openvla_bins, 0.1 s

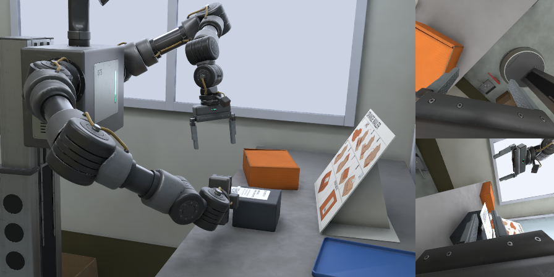R 49 139 1312, 23 -6 97, 8 -99 -8, 30. L 22 12 1601, 9 98 18, -95 14 -26, 110. Base. Camera 500, 4 -98 -22

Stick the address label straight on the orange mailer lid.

128 128 129 128 128 128 71 128 128 128 128 128 128 255 128 128 128
